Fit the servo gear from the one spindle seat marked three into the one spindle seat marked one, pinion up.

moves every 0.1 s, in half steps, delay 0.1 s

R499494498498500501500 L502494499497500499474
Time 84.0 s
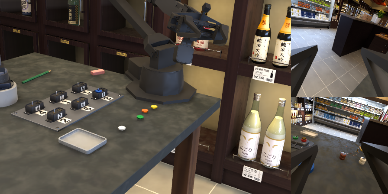C522 R307557369590507458461476411066 L541550463523508403407473476066

L495492496499504498500
L486492492501508497500
L469492486503520494500
L445490476506532487500
L422488469508546482500
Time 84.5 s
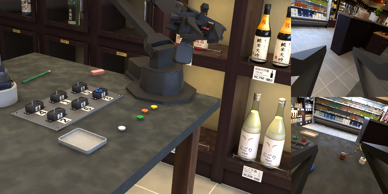C522 R307557369590507458461477411066 L538550463518509402405475480040

L401490465510558478500
L385492469513566474500
L378496476512570472500
L373500488514572471500
L373504497513574470500
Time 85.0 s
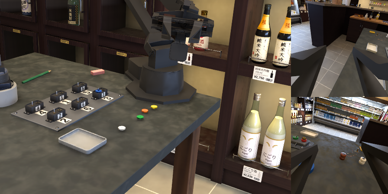C522 R307557369590507458461477411066 L519550457482517403402490517040

L376508509513574470500
L379510519511574471500
L383512530511576471500
L388514541510576469500
L395520554511578466500
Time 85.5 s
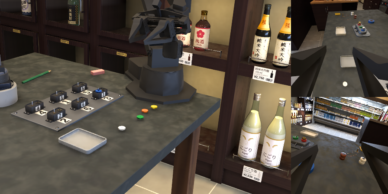C522 R307557369590507458461477411066 L495553461443533424421504561040

L402526563511578466500
L411532570510580465500
L419536576510580465500
L431540581509582463500
L442542584508582461500
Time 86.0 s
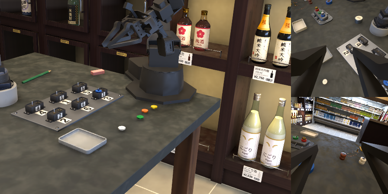C522 R307557369590507458461477411066 L477560474424553464464511593040

L455548586507584459500
L465552584504584459500
L475558581503584457500
L483564574501584458500
L492566567500578461500
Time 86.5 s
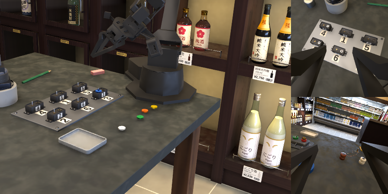C522 R307557369590507458461477411066 L470571491434575507521509597040

L501566557499568466500
L507562544496554472500
L508556530495540480500
L509548520496528486500
L508540514
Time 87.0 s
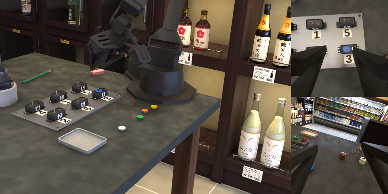C522 R306557369590507458461477411066 L470584500458586528558502581040

L505526509500508496500
L502516503499504498500
hold
hold
L499504503499500498472
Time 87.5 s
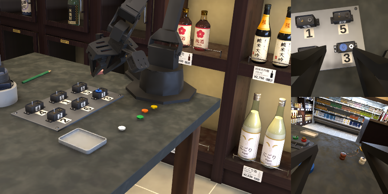C522 R306557369590507458461476411066 L471588501462588530562501578040

L500512507
L498522513499500494500
L499536519498500492500
L499548522497500490500
L498550520498500492500
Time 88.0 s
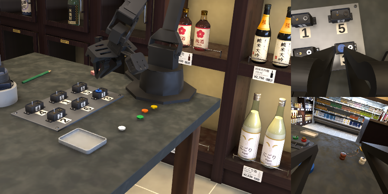C522 R306557369590507458461476411066 L471591503464589529562500578012

L496546514499500494500
L496536509
L497526506
L498516504
hold
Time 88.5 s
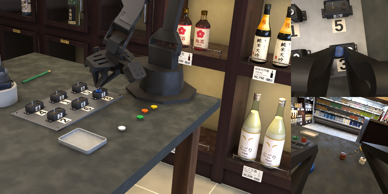C522 R306557369591507458461476411066 L471598505467590528562498578012

hold
hold
L498502501500500500500
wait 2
L500502500
L499504498
L499506498
L499506498
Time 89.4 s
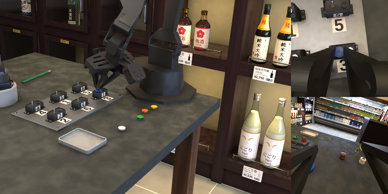C522 R306557369591507458461476411066 L471599505467590528562498578012

hold
hold
hold
L500502500500498500488
hold
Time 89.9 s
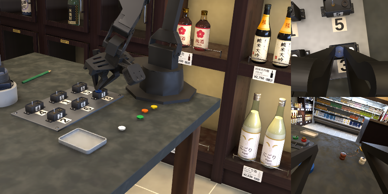C522 R306557369591507458461476411066 L470600505468590528562498578010

hold
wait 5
L500498500498498501500
L497494499
L497492499497496502500
L497490499497494502500
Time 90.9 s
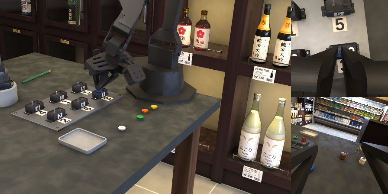C522 R306557369591507458461476411066 L470600505467590528562498579005

L497488499497492502500
L497486499498488504500
L497484499498486504500
L497482499498484504500
L497480499498482504500
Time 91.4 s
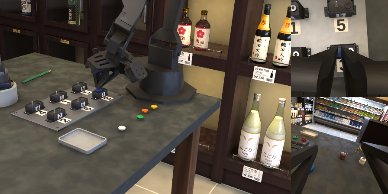C522 R306557369591507458461476411066 L470598505465591525555498583005

L497480499498484504500
L496476498496488505500
L493472495
L488472495498500501500
L479472491500506500500
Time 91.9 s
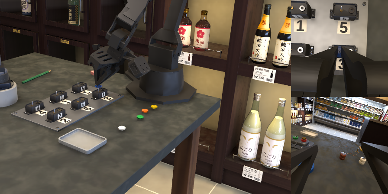C522 R306557369591507458461476411066 L470596505463590522548499588005

L452466481500512500500
L428466472500518500500
L406468464500524500500
L392472461498528501500
L388482461499530503500
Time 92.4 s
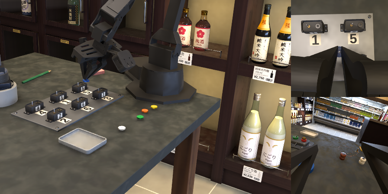C522 R306557369591507458461476411066 L460590501466591526557498582005

L393496462499526503500
L413512469499520503500
L436524477
L461528488
L480524493501502502500
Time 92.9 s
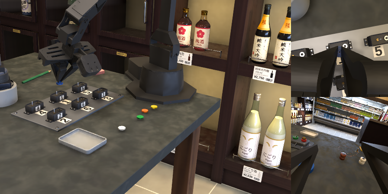C522 R306557369591507458461476411066 L444592495470590530567498574005

L489514497
L494506497
hold
L495498496498498501500
hold
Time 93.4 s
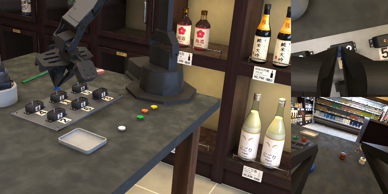C522 R306557369591507458461476411066 L443595495470590531568497573005

hold
L497500499
L496504500
hold
L498506501
L499506503
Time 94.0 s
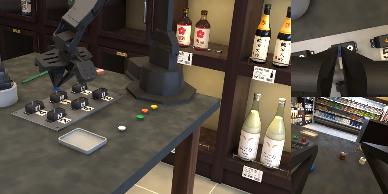C522 R306557369591507458461476411066 L443595495470590530567498574005

hold
hold
L497500502
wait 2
L497500502
L498502504
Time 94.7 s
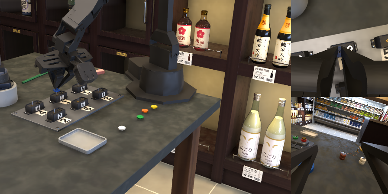C522 R306557369591507458461476411066 L443596495470590530568498574005

hold
L498502504
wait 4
L498502504
hold
L499504503
L499504503
L498506501
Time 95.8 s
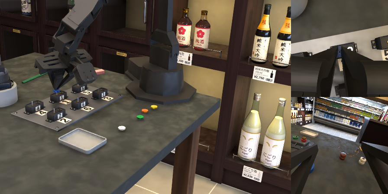C522 R306557369591507458461476411066 L442597496470590530568498574005

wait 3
L499500503
hold
hold
L500500500
L499502498
L499504498
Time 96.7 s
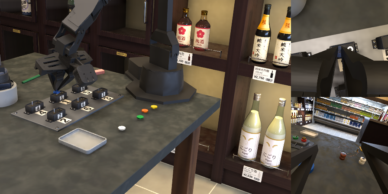C522 R306557369591507458461476411066 L443598495470590530568498574005

L499506498
R500496500 L501508497
L502508499
L500508500
hold
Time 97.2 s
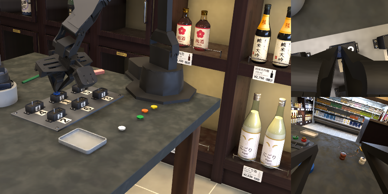C522 R306557369591507458461476411066 L443599495470590530568498573005

hold
hold
hold
L498492497499500503510
L495486496498500504507
L494484494
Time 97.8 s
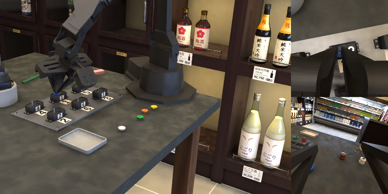C522 R306557369591507458461476411066 L443600495470590530568498574010

L495482496
L494476494496500505500
L493468492494500506533
L491460492
L489448493
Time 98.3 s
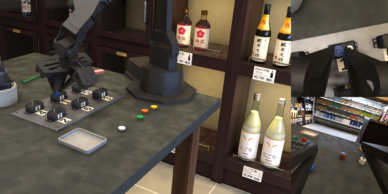C522 R306557369591507458461476411066 L443599496471591531568497574020

L491438492495500507500
L495428491496500509500
L499412487501500513500
L505400481505500520500
L515392473509500525500
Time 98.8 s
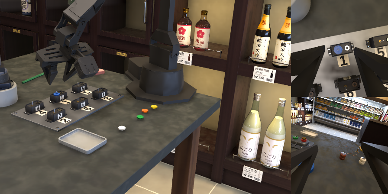C522 R306557369591507458461476411066 L444591495469590532568497573045

L522392466513500527500
L528398461512500525500
L529410458511500524500
L523434464508498518500
L515456470508498514500
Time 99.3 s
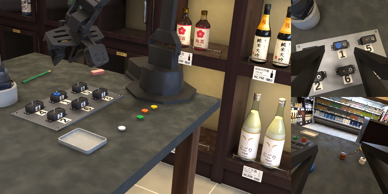C522 R306557369591507458461476411066 L449576490459581542569498573045

L507470480
hold
L498486492
hold
hold
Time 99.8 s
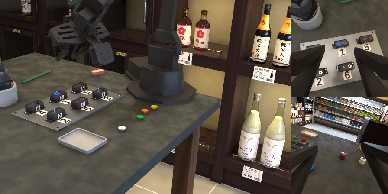C522 R306557369591507458461476411066 L451573487456578544568498573045

hold
hold
hold
hold
hold
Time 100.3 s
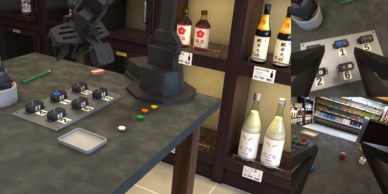C522 R306557369591507458461476411066 L451573487456578544568498573045

hold
hold
hold
hold
hold
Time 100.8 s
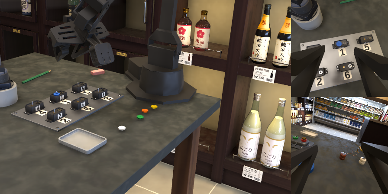C522 R306557369591507458461476411066 L451573487456578544568498573045

done
